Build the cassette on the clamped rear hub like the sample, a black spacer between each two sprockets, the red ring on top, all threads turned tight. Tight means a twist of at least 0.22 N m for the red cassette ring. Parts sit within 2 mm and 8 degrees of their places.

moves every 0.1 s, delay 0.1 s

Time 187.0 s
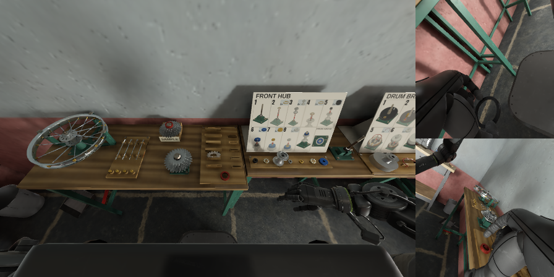C552 R563620279458591499415460534036t513506604i513573605m505537563r492534556l482533550e626554212 L443703220498600496442496419023t514485590i514436591m505462554r491465548l482465544e391605233 E500552

R492505540 L471454542
R492506540 L474451542501501499500
R492506540 L476450541
R492506540 L479448541501501499500
R492505540 L481446539
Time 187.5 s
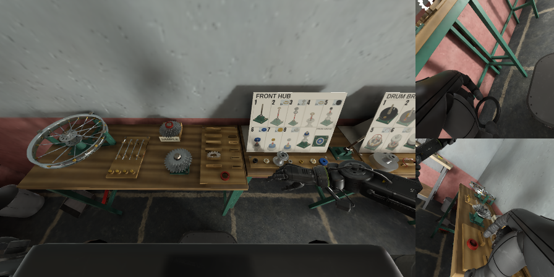C552 R560623296458591499415460534036t513506604i513573605m505537563r492534556l482533550e629556232 L431683238498600497441497419023t514485590i514436591m505462554r491465548l482465544e376582238 E500552

R492505540 L484445539501501499500
R492505539 L485444538500501498500
R492505537 L487444538
R492505534 L487443537501502499500e501441479
R494503523 L489443538501502499500
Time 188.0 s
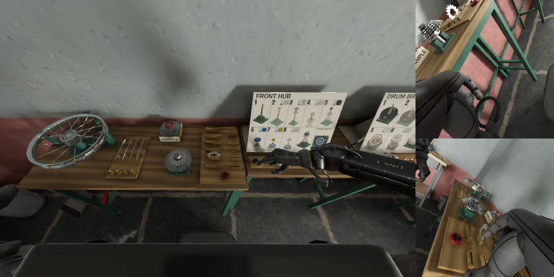C552 R557626312458591499415460534036t513506604i513573605m505537563r492534556l482533550e628557251 L424660254500600497440497420023t514485590i514436591m505462554r491465548l482465544e370555234 E500552

R497501512 L491444539
L495446542
L500449545501501499500
L508453549
L515458552
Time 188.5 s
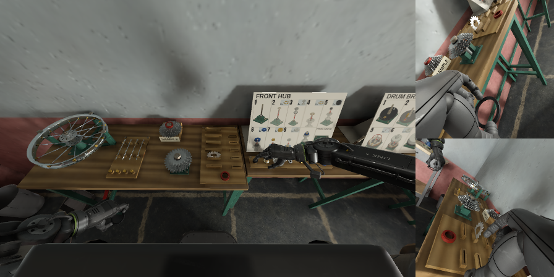C552 R556626317458591500415460534036t513506604i513573605m505537563r492534556l482533550e626558258 L421638272500600497439498421023t514485590i514436591m505462554r491465548l482465544e373534230 E500552

L523465553500502499500
L530471554t499496500e515478557
Re500498501 L537477553e517485562
L542483553501501498500e521491564
L544486552e525495563
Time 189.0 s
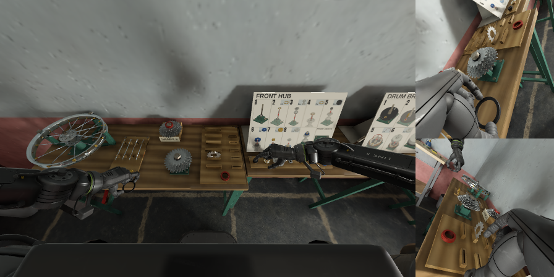C552 R556626317458591500415461534036t513506604i513573605m505537563r492534556l482533550e626558257 L432625294500600496437497422023t513486591i514437591m505462554r491465548l482465544e379521250 E500552

L545489552e529496561
L546492551502501498500e533498559
L547496550e538502557
L548506547e538511555
L548514543
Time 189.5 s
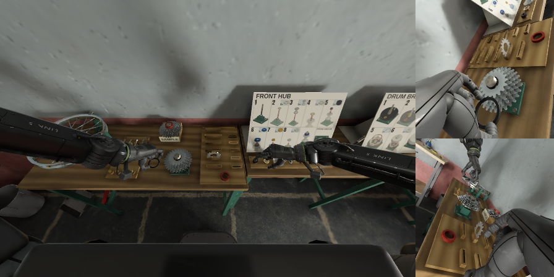C552 R556626317458591500415461534036t513506604i513573605m505537563r492534556l482533550e626557257 L450622315501600497436498423024t513486591i514437591m505462554r491465548l482465544e392518276 E500552

L543520536501500498500
L536520528
L522514518
hold
hold
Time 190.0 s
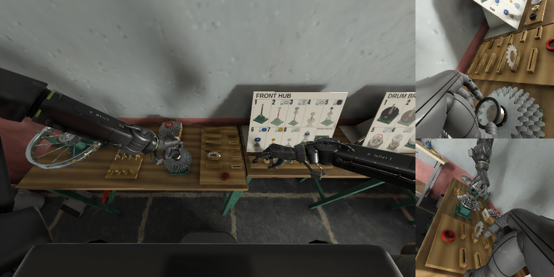C552 R556626316458591500415460534036t513506604i513573605m505537563r492534556l482533550e626557256 L465628328502600497436499423024t513486591i514437591m505462554r491465548l482465544e405525294 E500552

L499500500
hold
Lt501495499
hold
hold
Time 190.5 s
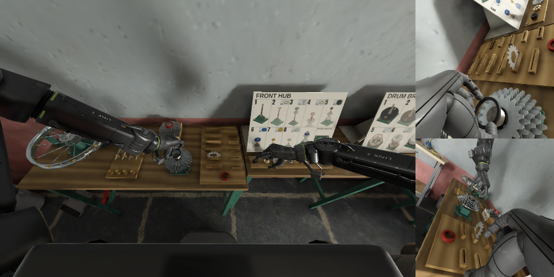C552 R556626316458591500415460534036t513506604i513573605m505537563r492534556l482533550e626557257 L466629328503600497436500423023t513486591i514437591m505462554r491465548l482465544e406526295 E500552

R500499498
hold
hold
hold
L499504499498500501500e502503503
L499508499497500501500e503506505
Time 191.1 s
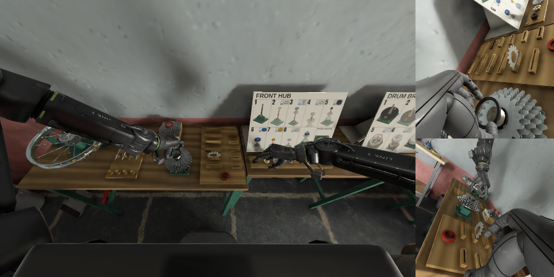C552 R556626316458591500415460534036t513506604i513573605m505537563r492534556l482533550e626557256 L465629328503600498436500423023t513486591i514437591m505462554r491465548l482465544e405526295 E500552

L500511499497500501500e503510506
L500512499e498512504
L499511499
L499509499
L499508499
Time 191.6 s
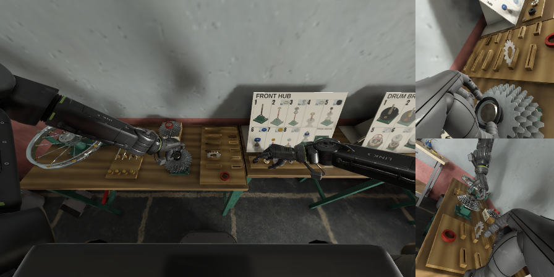C552 R556626316458591500415460534036t513506604i513573605m505537563r492534556l482533550e626557256 L465633328502600494436497423023t513486591i514437591m505462554r491465548l482465544e405530296 E500552

L500507499e503505504
L500506499e507502505
L499504499e507499504
L499502499e505499503
L499501499
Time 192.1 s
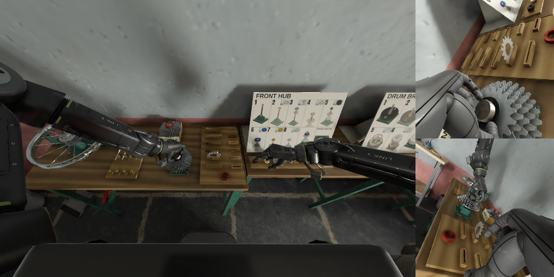C552 R556626316458591500415460534036t513506604i513573605m505537563r492534556l482533550e626557256 L466636328502600494436497423023t513486591i514437591m505462554r491465548l482465544e407532297 E500552

hold
hold
hold
Lt501496499i500503500
Lt500499500i500501500
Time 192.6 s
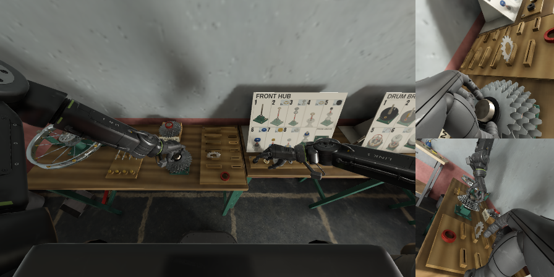C552 R556626316458591500415460534036t513506604i513573605m505537563r492534556l482533550e626557256 L465637328502600494436497423023t513486591i514437591m505462554r491465548l482465544e407532298 E500552

Lt500501500i500499500
Lt499502500
Lt499503500i500497500
Lt498504500i499495500m500501503r500500502l500500501
Lm500501506l500500503
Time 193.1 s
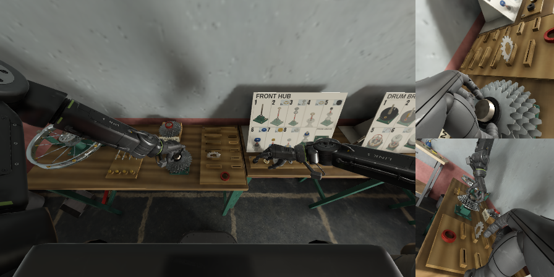C552 R556626316458591500415460534036t513506604i513573605m505537563r492534556l482533550e626557256 L465637328502600494436497423027t513488591i514435591m505462554r491465548l482465544e407532298 E500552

Lm500501506r500501505l500502504
Lt501501500m500500505
Lr500500503l500500502
Lm500500502r500500502l501500501
L499499499l501500501
hold
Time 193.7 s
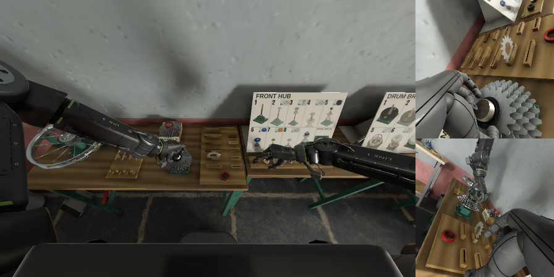C552 R556626316458591500415460534036t513506604i513573605m505537563r492534556l482533550e626557256 L465637328502600494436497423030t513490591i513431591m505463562r491466554l482467549e407532298 E500552

Lr500500501l500500501
L500498499l500500501
L500491499
L499482499
L496469501
L492459504e500463483
L485450509e499457476
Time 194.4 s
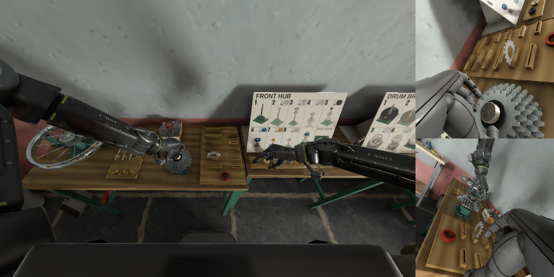C552 R556626316458591500415460534036t513506604i513573605m505537563r492534556l482533550e626557256 L465632328502600494436497423030t513490591i513431591m505463562r491466555l482467550e407527296 E500552

L480447513e498456472
L480455513e500464475
L484465511e501474481
L488474509e502482486
L489477509e499487488
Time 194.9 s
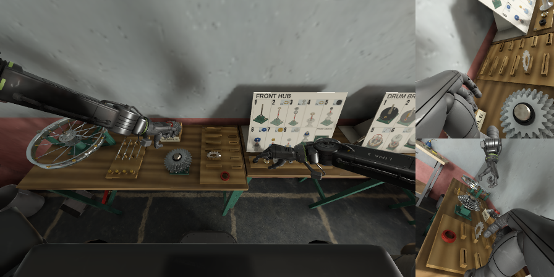C552 R556626316458591500415460534036t513506604i513573605m505537563r492534556l482533550e626557257 L458613333502600494436497423030t513490591i513431591m505463562r491466555l482467550e406512286 E500552

L491480507e495493489
L494487503e495497493
Le496500497
hold
hold
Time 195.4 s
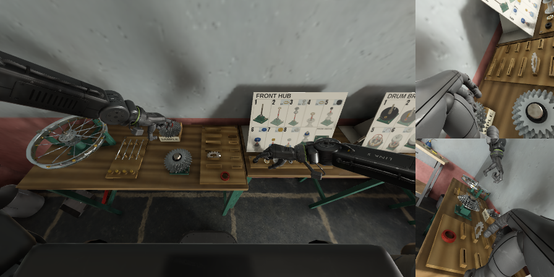C552 R556626316458591500415460534036t513506604i513573605m505537563r492534556l482533550e626557257 L455606336502600494436497423030t513490591i513431591m505463562r491466555l482467550e405508282 E500552

hold
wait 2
L500500498
hold
L500500498
hold
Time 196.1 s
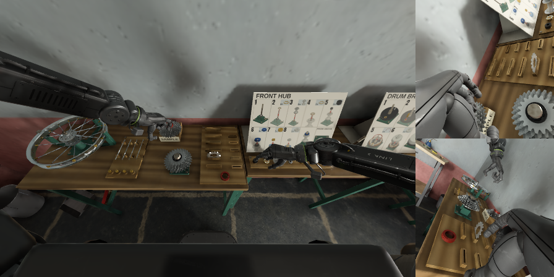C552 R556626316458591500415460534036t513506604i513573605m505537563r492534556l482533550e626557257 L455606336502600494436497423030t513490591i513431591m505463562r491466555l482467550e405508282 E500552

L500499498
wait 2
Li500499501
Lt501502504i500496506m500500506
Lt501508510i502489512m499495522
Lt501515512i504484512m499475538
Lt499517508i504487507m499456535
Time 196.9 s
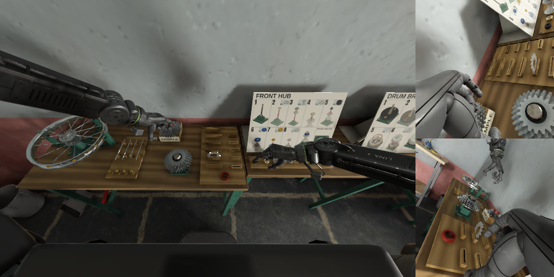C552 R556626316458591500415460534036t513506604i513573605m505537563r492534556l482533550e626557256 L455606336502600494436497423035t514493596i513426598m505464570r491466555l482467550e405508282 E500552

Lt499512502i505493501m499457520
Li504497499m502469505
Lm502484500
hold
Lt500501500
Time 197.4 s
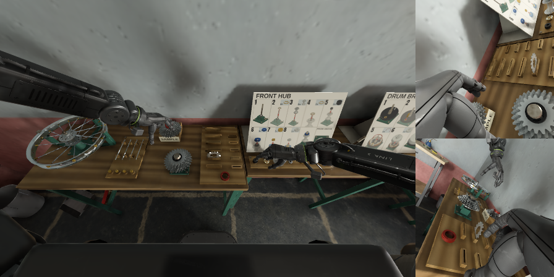C552 R556626316458591500415460534036t513506604i513573605m505537563r492534556l482533550e626557256 L455606336502600494436497423081t513510603i519414605m505413605r491466555l482467550e405508282 E500552

hold
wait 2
L497499499500499500500
L492496501500496500500
L483491503501492500500
L472485505501487499500e487495482
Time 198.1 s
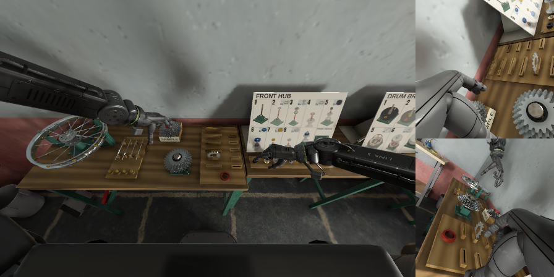C552 R556626316458591500415460534036t513506604i513573605m505537563r492534556l482533550e626557256 L454605336502600494438497422081t513511603i520414605m506410605r491466555l482467550e405507281 E500552

L462480505501483498500e479496474
L453476505501478497500e473499467
R499499498500500500500 L445473503501473495500e472499460
R499499499 L440471501501469492500e469503454
L438472497501465489500e467508449
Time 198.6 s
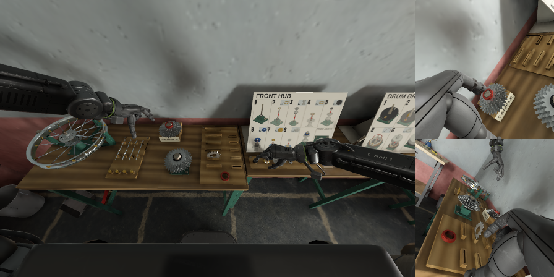C552 R556626316458591500415460534036t513506604i513573605m505537563r492534556l482533550e626557256 L437596339508600497463500407081t513511603i520414605m506410605r491466555l482467550e397505270 E500552

L439475492500463485500e465516447
L442480489499462482500e465525446
L448487486498462478500e466535448
L457497486498464476500e467546452
L469507487497468475500e470555461
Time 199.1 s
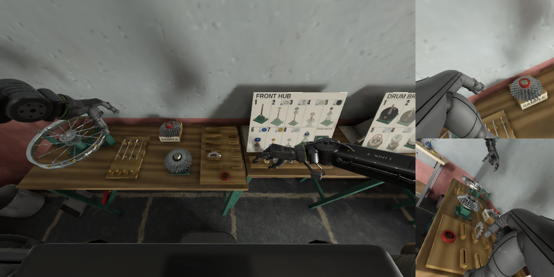C552 R556626316458591500415460534036t513506604i513573605m505537563r492534556l482533550e627557257 L413587336532595507516502401081t513511603i520413605m506410605r491466555l482467550e382513247 E500552

L483519489495474476500e474564473
R500500499 L500530493493482478500e479570488
L517538498491491482500e484574503
L535542503491499487500e489572518
L552540508491506492500e497568533
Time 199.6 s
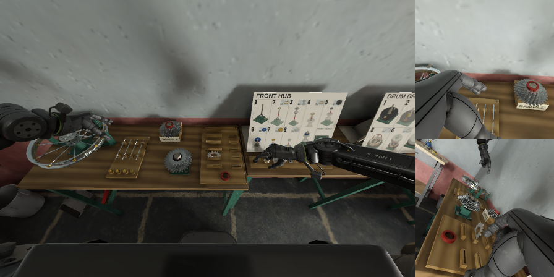C552 R556626317458591500415460534036t513506604i513573605m505537563r492534556l482533550e627557257 L411597333557581512543484411081t513511603i520413605m506410605r491466555l482467550e372539236 E500552

L565534511492512497500e505561546
L573526512493516502500e512545557
L576518512495519508500e518528565
L574509512497521513500e523510570
L568503510499521518500e527499569
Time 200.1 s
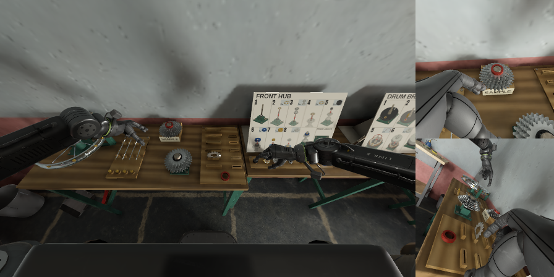C552 R556626316458591500415460534036t513506604i513573605m505537563r492534556l482533550e627557257 L439610337558581492525473407081t513511603i520413605m506410605r491466555l482467550e374562254 E500552

L558498509501520522500e530485566
L546494508504518525500e533477560
L534491509506515526500e532467552
L524488510508513527500e533462544
L514486510509510527500e533460537
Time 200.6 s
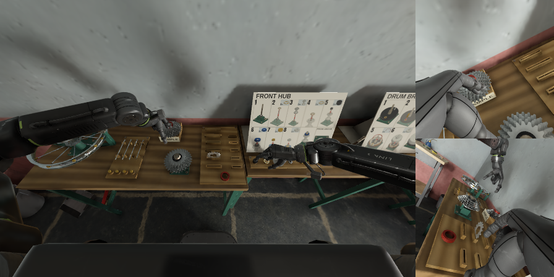C552 R556626316458591500415460534036t513506604i513573605m505537563r492534556l482533550e626557256 L459609341525595483507481402081t513511603i520413605m506410605r491466555l482467550e385557280 E500552

L506484511509508526500e529460528
L501483511509506524500e526462521
L497483510509504520500e525466516
L496484508508503517500e520472511
L495487506506502513500e515479507
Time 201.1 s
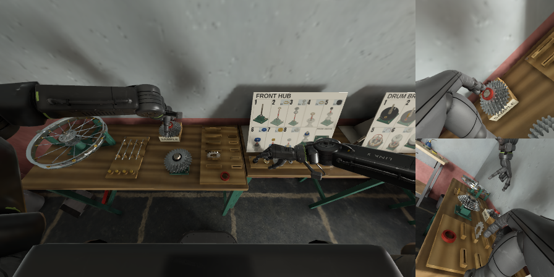C552 R556626316458591500415460534036t513506604i513573605m505537563r492534556l482533550e626557256 L460603347489599495501495400081t513511603i520412605m506410605r491466555l482467550e397541292 E500552

L496491504504501509500e511486505
L497494502
hold
hold
hold
